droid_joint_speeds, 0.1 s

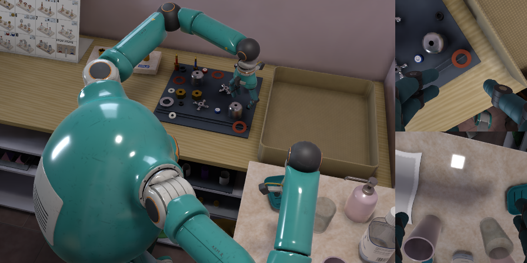R joints 10 95 44 127 -66 112 167, 302 -382 255, 0 1 -100, 50 87 0, 126, tips 0 -75 146, 12 74 147, -12 74 147. L joints 116 52 -79 98 -86 91 -12, 518 101 177, 10 10 -99, 13 -99 -9, 54, tips 0 36 146, 12 -35 147, -12 -35 147. Torso joints 420. Base. Camera -198 -763 1187, 36 58 -73, 86 -51 1

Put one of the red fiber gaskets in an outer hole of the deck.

[0.00, -0.01, 0.00, 0.00, 0.00, 0.00, 0.00, 0.00, 0.000, 0.000, 0.000, 0.000, 0.000, 0.000, 0.000, 0.000, 0.000, -0.35, -0.16, -0.26, 0.10, -0.56, -0.30, 0.39, 0.57, 0.000, 0.000, 0.000, 0.000, 0.000, 0.000, 0.000, 0.000, 0.000, 0.000, 0.000, 0.000, 0.00]
